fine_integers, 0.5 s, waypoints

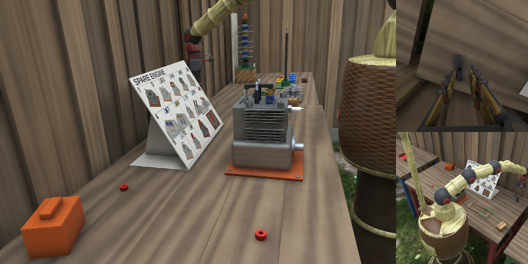R 799 -263 70, -2 1 -100, -40 91 2, 30. Base. Camera 337 1080 381, 31 -89 -33, -95 -31 -7
79940,-26282,6974,6461,-30575,-218,3037,0,0,0

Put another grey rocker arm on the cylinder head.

80798,-27038,4098,6757,-30654,-58,3037,6,-2,0
